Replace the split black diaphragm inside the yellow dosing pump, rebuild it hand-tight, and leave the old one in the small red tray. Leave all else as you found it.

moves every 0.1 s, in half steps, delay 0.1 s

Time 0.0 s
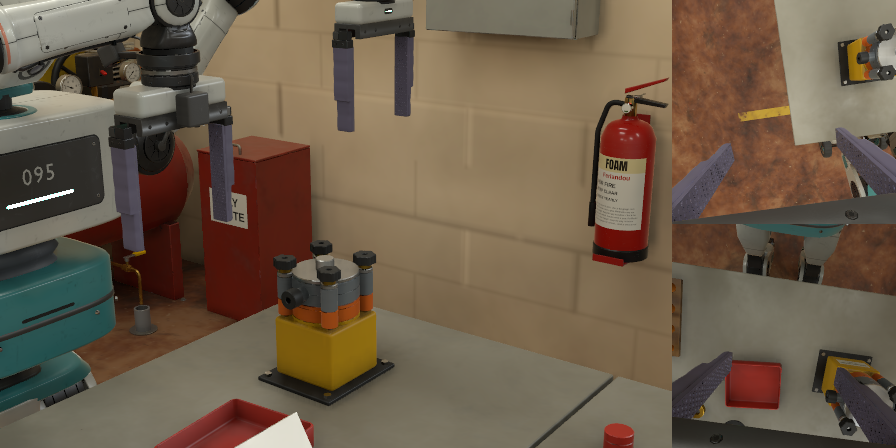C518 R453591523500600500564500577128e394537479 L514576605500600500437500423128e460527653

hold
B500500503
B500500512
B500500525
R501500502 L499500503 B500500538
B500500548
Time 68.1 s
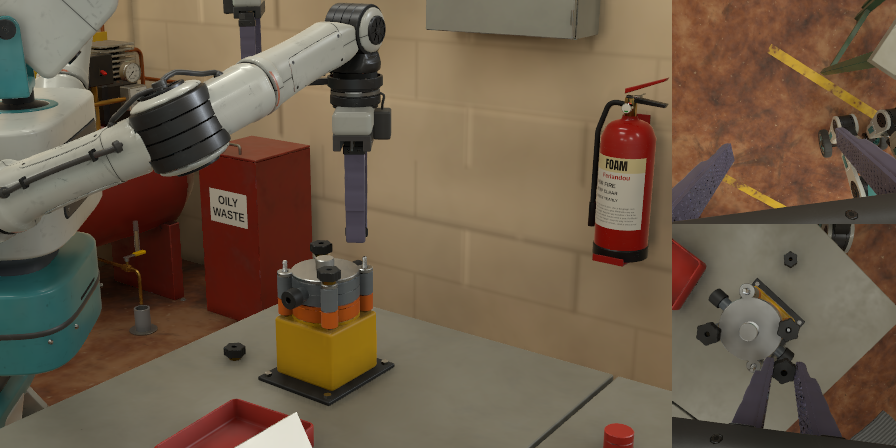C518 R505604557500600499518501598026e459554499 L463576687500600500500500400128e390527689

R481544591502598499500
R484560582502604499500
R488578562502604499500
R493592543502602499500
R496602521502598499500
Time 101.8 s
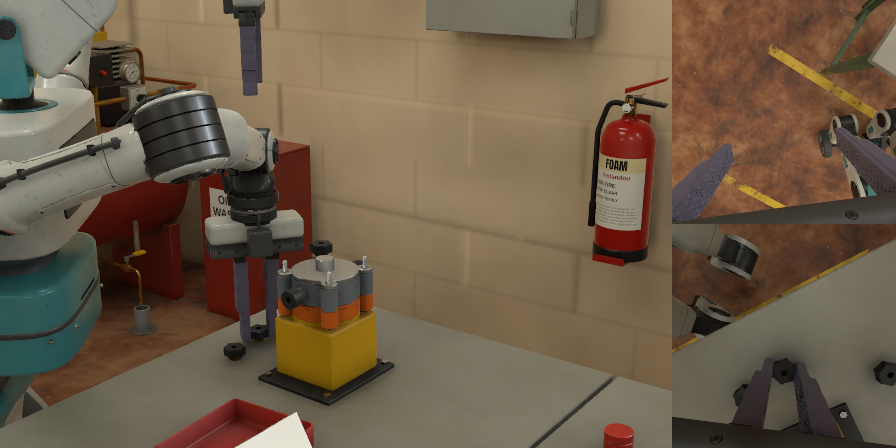C518 R471645569500600500596500527026e459557498 L463576687500600500500500400128e390527689

R500502500500500500516
hold
hold
hold
hold
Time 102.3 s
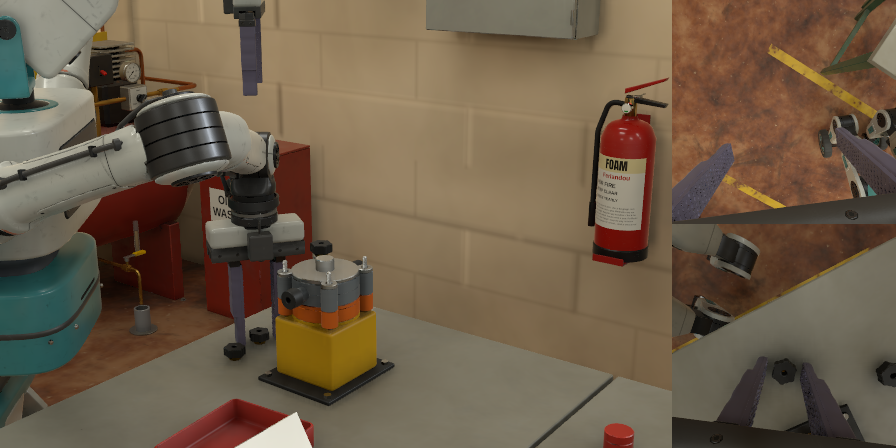C518 R471646569500600500596500527042e460557498 L463576687500600500500500400128e390527689

hold
R501484502
R501468502502502499500e490478498
R500452500500516500500
R501440497500538500500
R505432496500566500500
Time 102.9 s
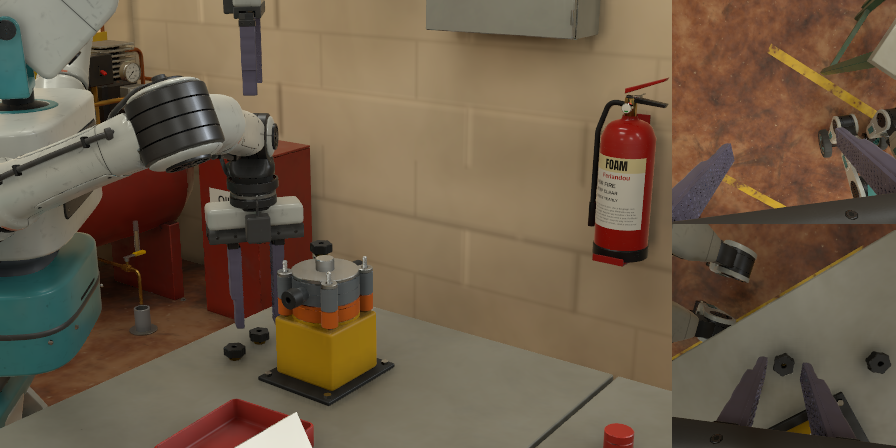C518 R471638569500600500598500518042e458553497 L463576687500600500500500400128e390527689

R508430494500590500500
R514428492500600500500e471450500
R521432488500600500500e470450500
R525442487500600500500e473458503
R524452485500602500500e474464505
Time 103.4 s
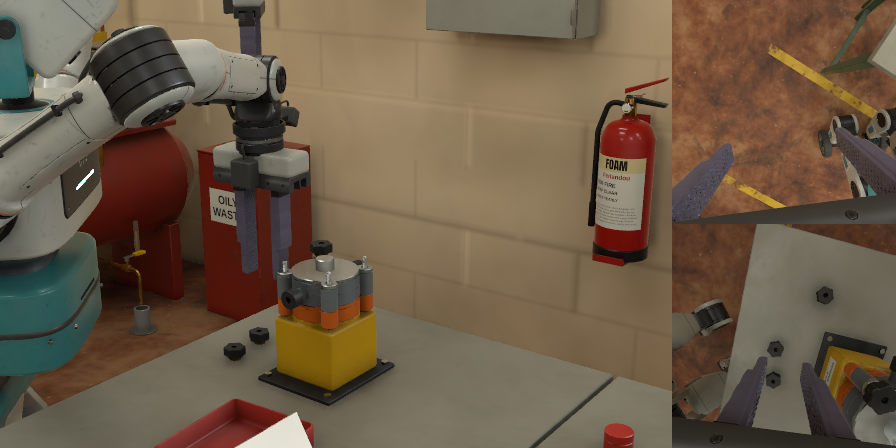C518 R475619567500600500577500436042e451541496 L463576687500600500500500400128e390527689

R528456483500602500500e475466507
R533458481500602500500e477468508
R539458478500602500500e479472512
R543456474500602500500e480476513
R543458474500602500500e483478516
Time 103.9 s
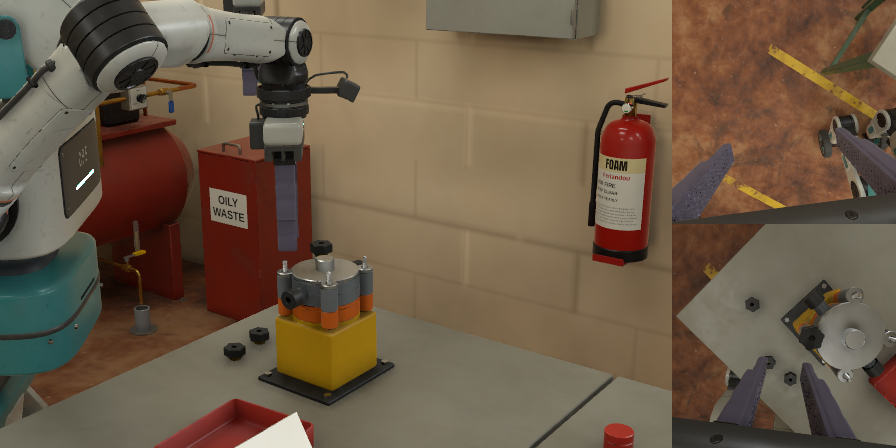C518 R484606561500600500490500401042e444532498 L463576687500600500500500400128e390527689

R540462478500602500500e485480520
R533478481498596501500e489484520
R526496484498586501500e499496512
R516522491499574498500e506506499
R509542496499558498500e509510496
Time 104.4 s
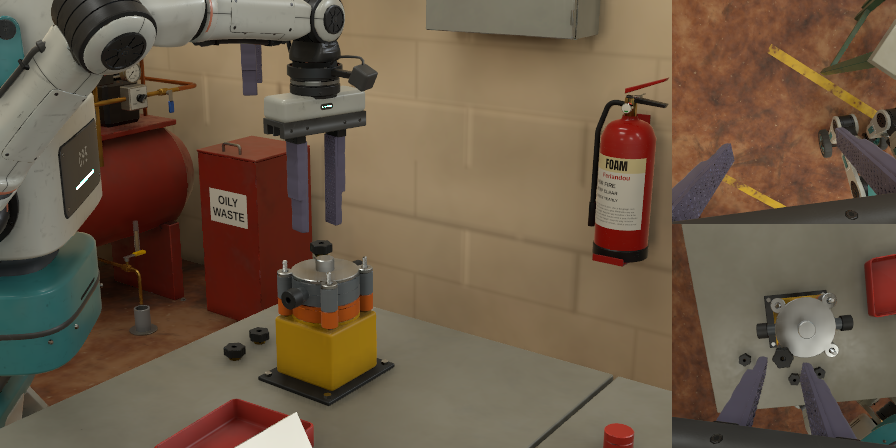C518 R493601556500600500416500446042e441528502 L463576687500600500500500400128e390527689

R503542497500532500500e513514494
R500532500500510500500e515518489
R500518500e511514491
hold
hold
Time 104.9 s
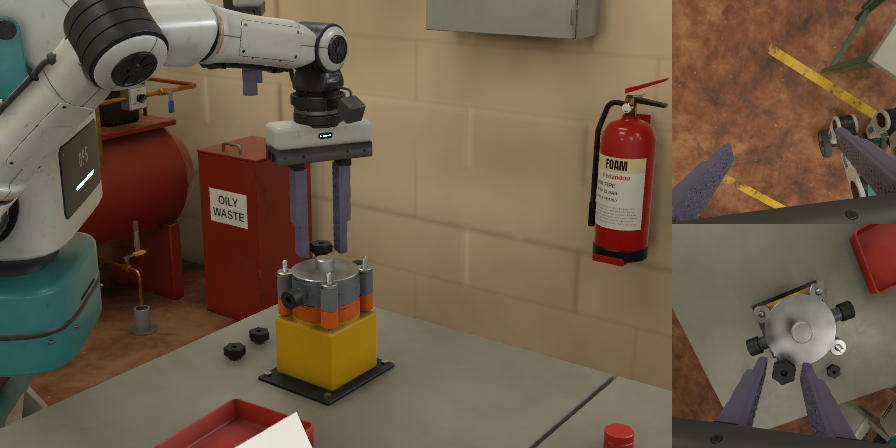C518 R494609555500600500406500465042e444531500 L463576687500600500500500400128e390527689

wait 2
R500500500500500500460
R501500502500500500460
R501500502500500500460
hold
R500500500500500500474
hold
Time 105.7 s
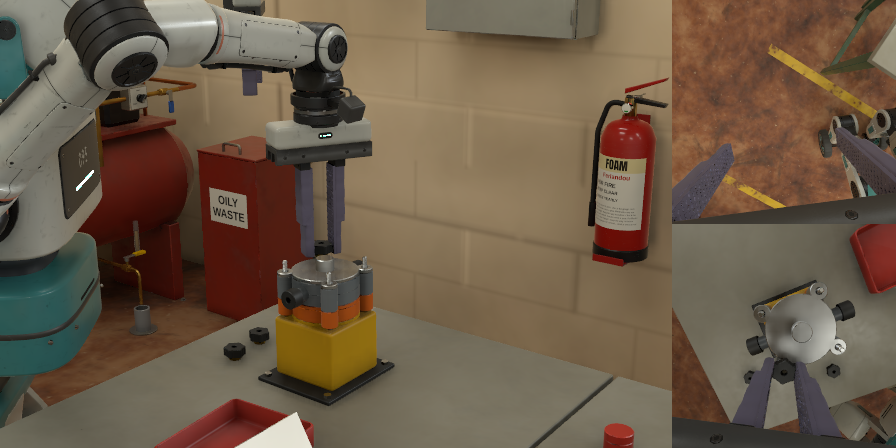C518 R494609556500600500406500465026e444531500 L463576687500600500500500400128e390527689

R500500500500492500500
R500500500500452500500
R500500500500408500500
R500500500500390500500
R500500500500388500500
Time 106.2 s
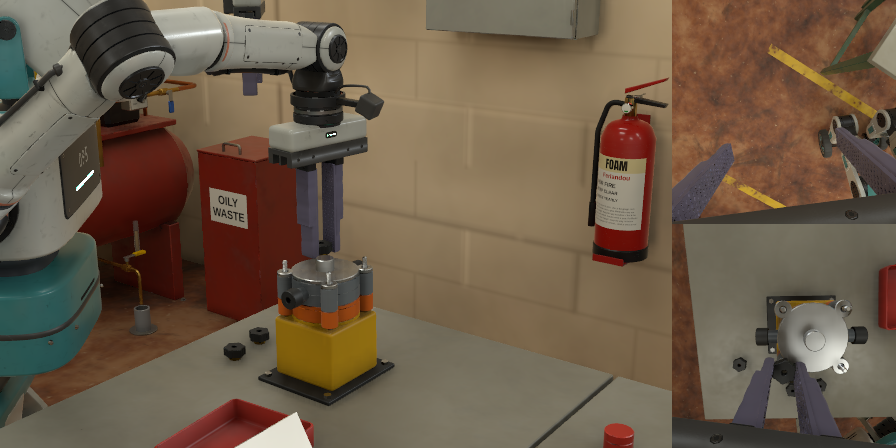C518 R494609556500600500432500426026e446534498 L463576687500600500500500400128e390527689

R500500500500388500500
R500500500500388500500e513520490
R500500500500388500500
R500500500500388500500
R500500500500388500500
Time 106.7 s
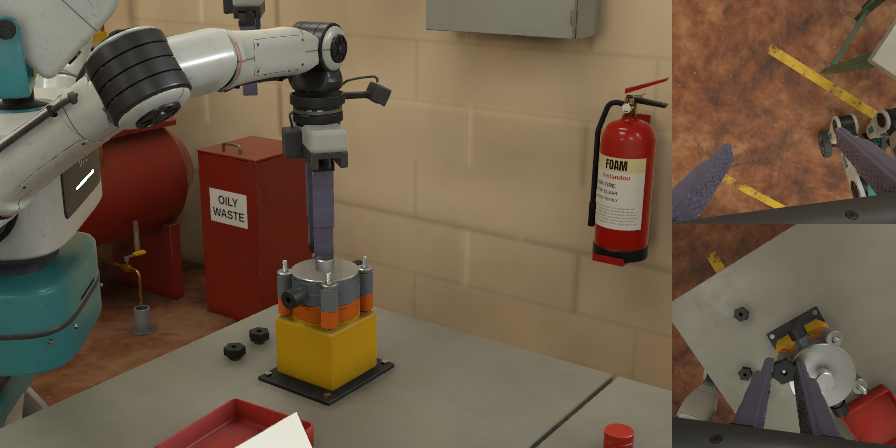C518 R494609555500600500532500405026e450541494 L463576687500600500500500400128e390527689

R501500502500388500500
R501500502500388500500e509518496
R501500502500388500500
R501500502500388500500
R501500502500388500500
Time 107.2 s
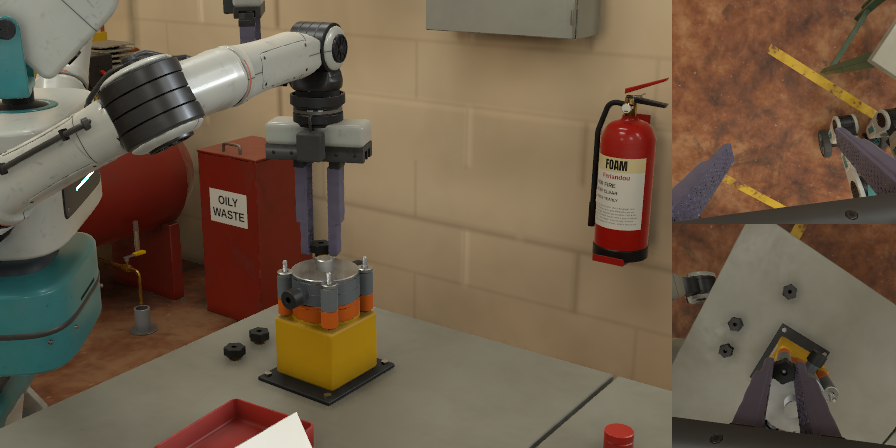C518 R494609555500600500598500482026e453547492 L463576687500600500500500400128e390527689

R501500502500388500500e508516499
R501500502500388500500
R498500501500386500500
R498500501500386500500
R498500501500388500500e508514503
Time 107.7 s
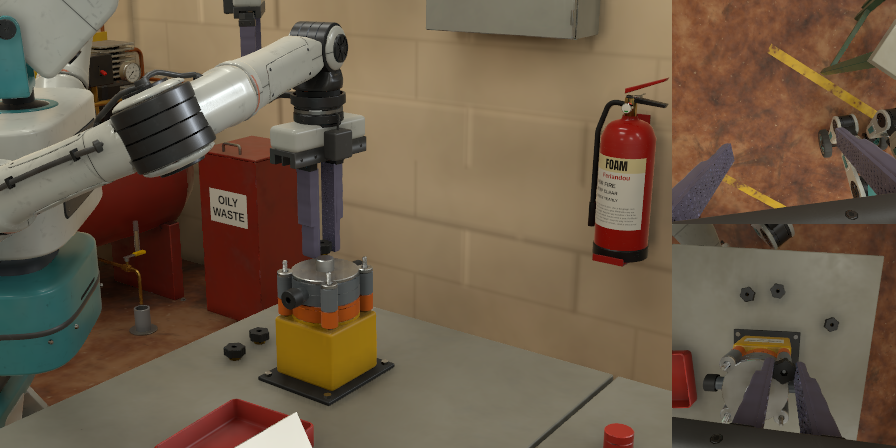C518 R494609555500600500562500578026e456553491 L463576687500600500500500400128e390527689

R498500501500388500500
R498500501500388500500
R498500501500396500510
R498500501500434500500
R498500501500476500500
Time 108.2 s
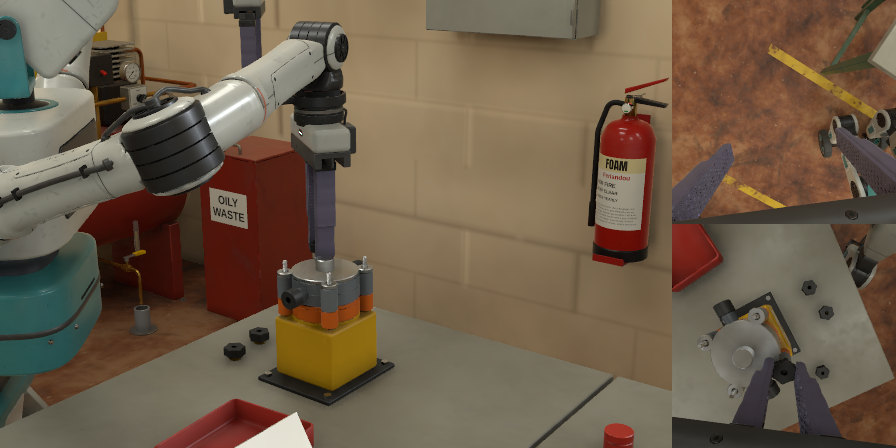C518 R494609556500600500469500595026e458557491 L463576687500600500500500400128e390527689

hold
R500500500
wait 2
R500500500500550500500e496488500
R500500500500598500500
R500498500500612500500
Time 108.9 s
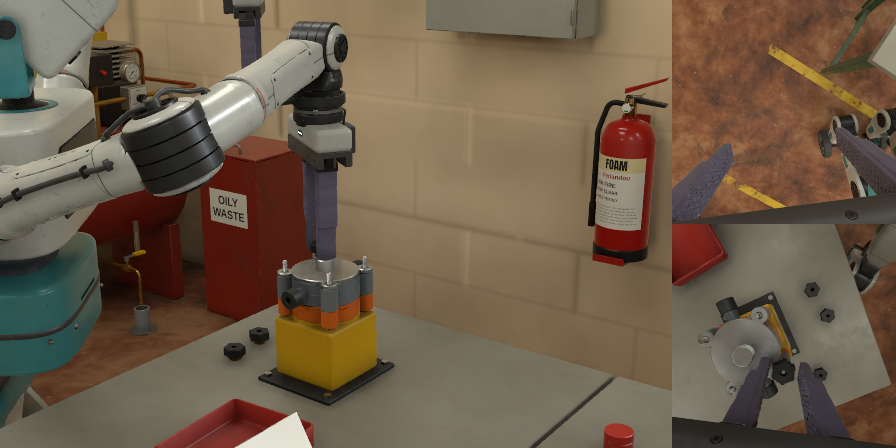C518 R494609556500600500479500598036e458557492 L463576687500600500500500400128e390527689

R500500500500614500500e492480501
R500500500500614500500
R500500500500614500500
R500500500500614500500
R500500500500614500500e490478502
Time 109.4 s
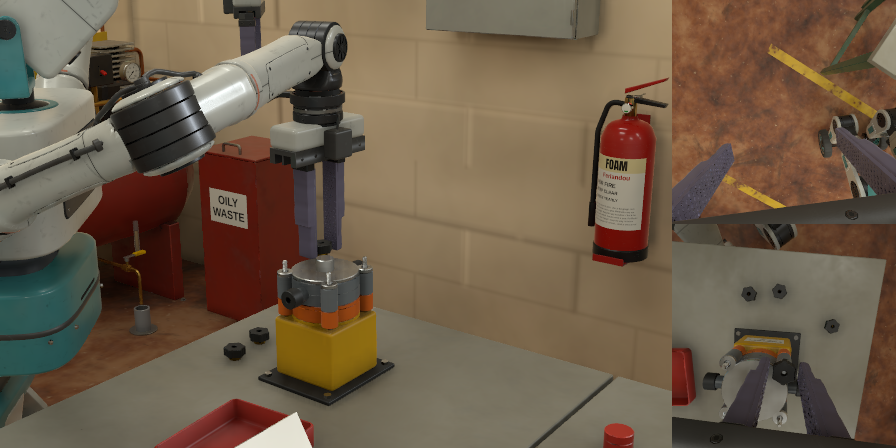C518 R494609556500600500576500565036e456552492 L463576687500600500500500400128e390527689

R500500500500614500500
R500500500500616500500
R502500499500616500500
R500500500500614500500e486476504
R500498500500614500500
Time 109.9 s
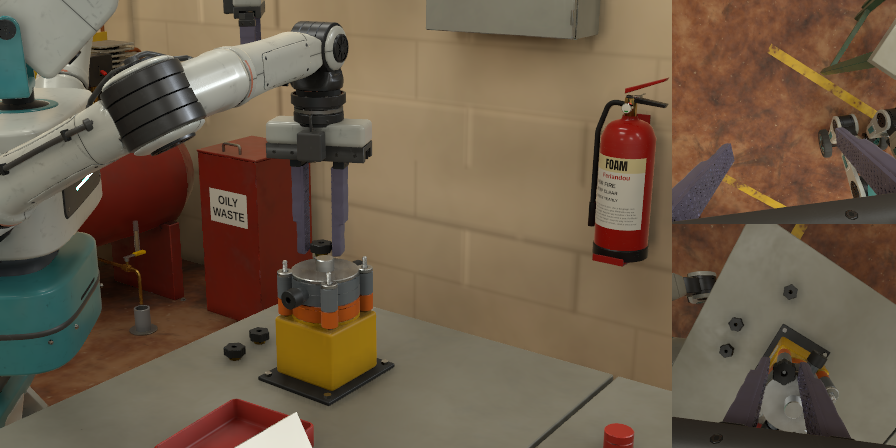C518 R494609556500600500592500462036e454547493 L463576687500600500500500400128e390527689

R500498500500614500500
R500500500499614498500
R500500500499614498500e484472509
R500500500500614500500
R500500500500614500500
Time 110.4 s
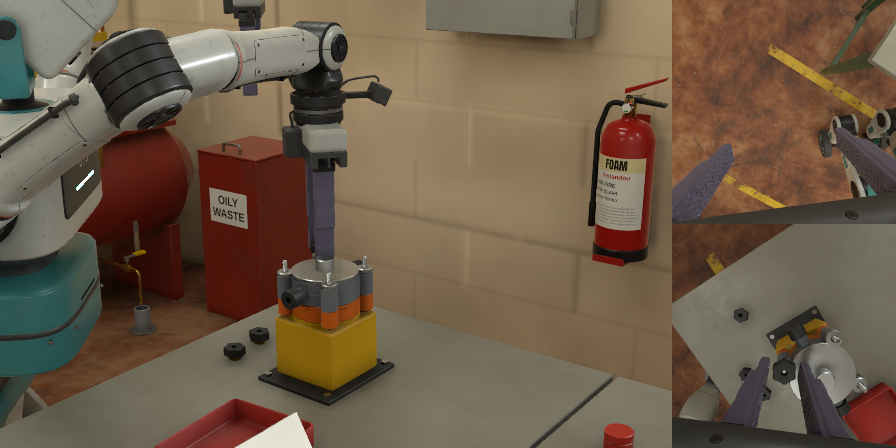C518 R494609556500600500509500400036e450540495 L463576687500600500500500400128e390527689

R500500500500614500500
R498500501500614500500e481470517
R500500500500614500500
R500500500500614500500
R500500500500614500500
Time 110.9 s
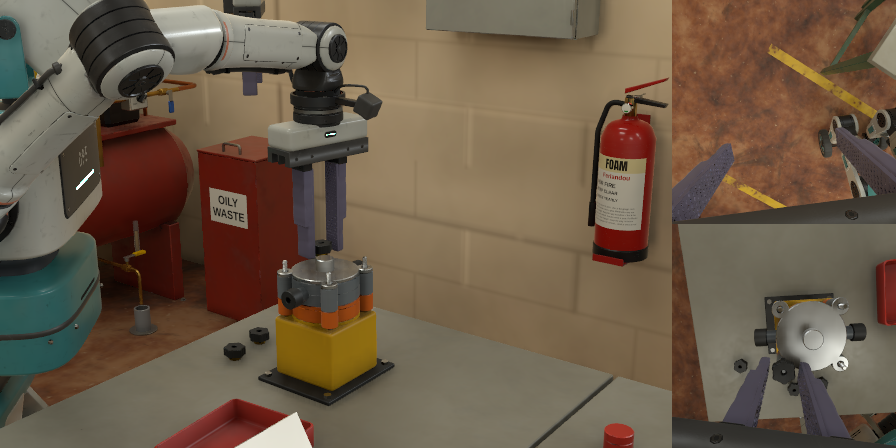C518 R494609556500600500416500446036e445533499 L463576687500600500500500400128e390527689

R500500500500606500464
R500500500500566500500
R500500500500522500500
hold
R500500500500492500500
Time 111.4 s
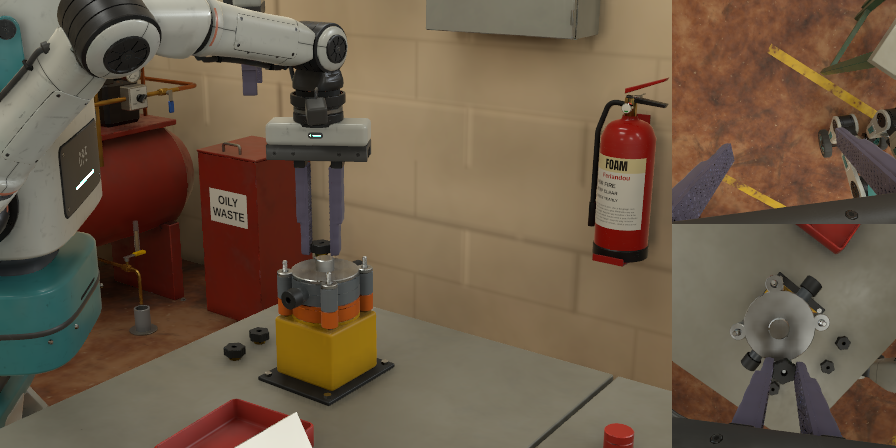C518 R494609556500600500401500516026e442529502 L463576687500600500500500400128e390527689

R500500500500450500500
R500498500500408500500
R500498500500390500500e516522482
R500498500500386500500
R500498500500386500500
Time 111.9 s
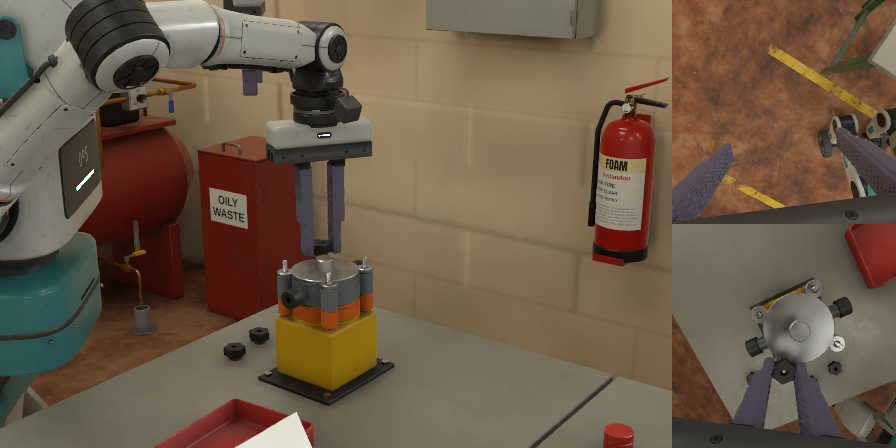C518 R494609556500600500409500460026e445532499 L463576687500600500500500400128e390527689

R500498500500386500500
R500498500500386500500
R500498500500386500500e513520490
R500498500500386500500
R500498500500384500500
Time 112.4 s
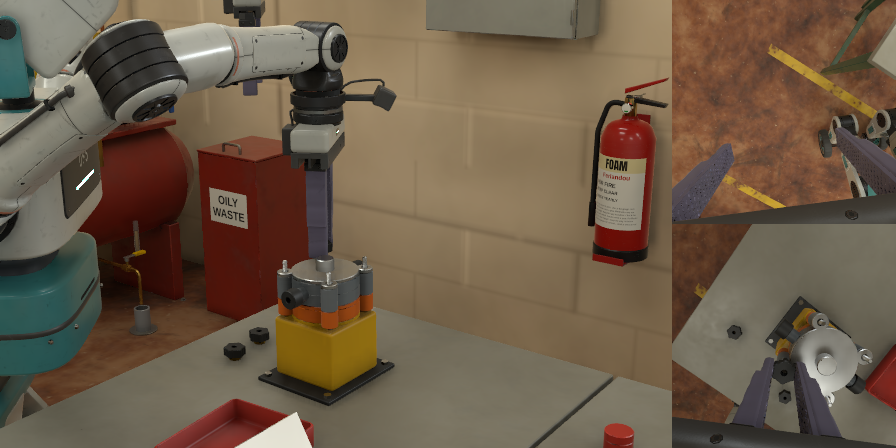C518 R494609555500600500494500400026e449539495 L463576687500600500500500400128e390527689

R500498500500384500500
R501498502500386500500e509520496
R501498502500386500500
R501498502500386500500
R501498502500386500500
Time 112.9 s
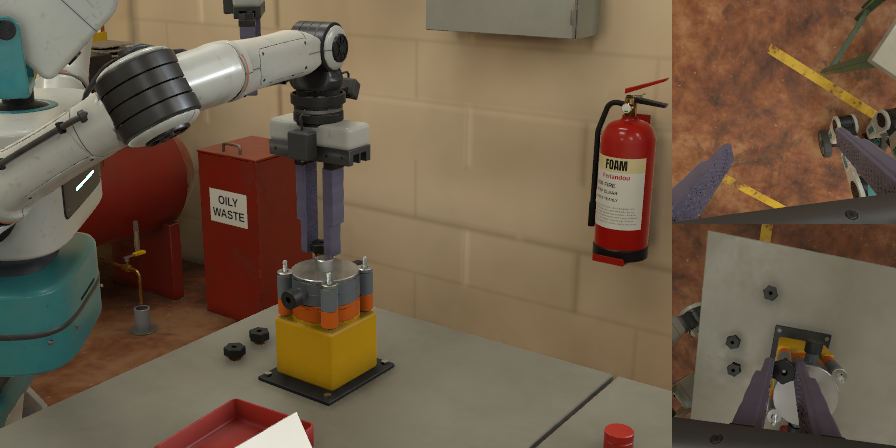C518 R494609555500600500586500448026e453546493 L463576687500600500500500400128e390527689

R501498502500386500500e507516497
R501498502500386500500
R499498503500384500500
R499498503500384500500
R499498503500386500500e506514499
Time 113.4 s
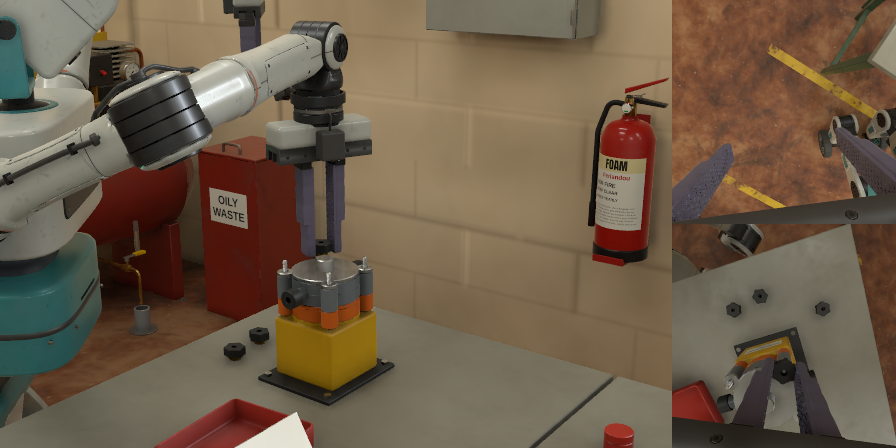C518 R494609555500600500585500552026e456552492 L463576687500600500500500400128e390527689

R498498501500386500500
R498498501500386500500
R498498501500384500500
R498498501500392500510e505510502
R498498501500434500500
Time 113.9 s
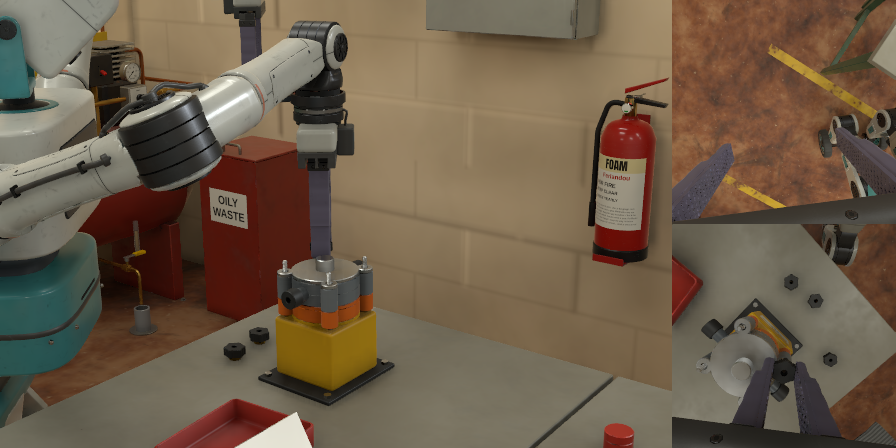C518 R494609555500600500493500600026e458557491 L463576687500600500500500400128e390527689

R498498501500478500500
hold
hold
hold
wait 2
R500500500500548500500
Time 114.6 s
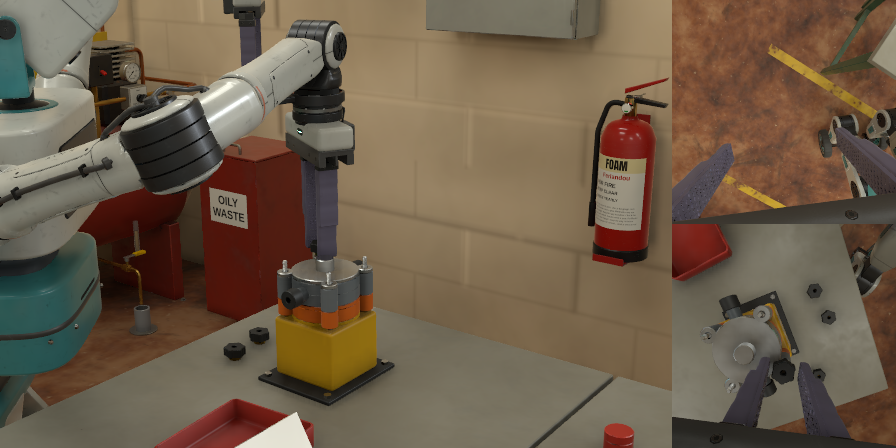C518 R494608556500600500465500593036e458557491 L463576687500600500500500400128e390527689

R500500500500596500500
R502500499500612500500
R502500499500614500500e492480501
R500500500500616500500
R498500501500616500500
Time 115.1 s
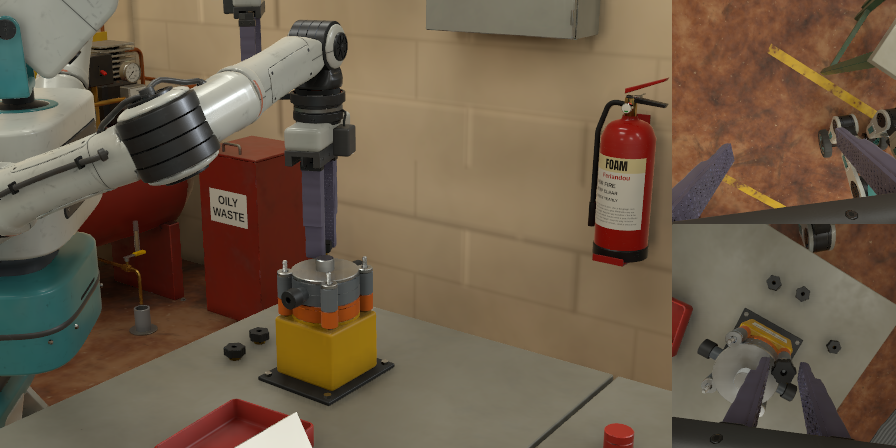C518 R494608556500600500542500591036e457554492 L463576687500600500500500400128e390527689

R500500500502614499500
R500500500502614499500e489478500
R500500500501614502500
R500500500500614500500
R500500500500614500500
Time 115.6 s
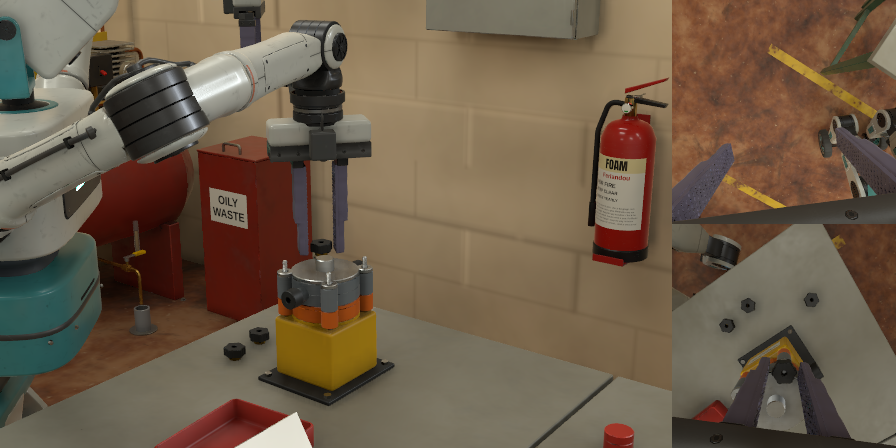C518 R494608556500600500600500505036e454549492 L463576687500600500500500400128e390527689

R500500500500614500500e489476505
R502498499500614500500
R500500500500614500500
R498500501500614500500
R500500500500614500500e484472509
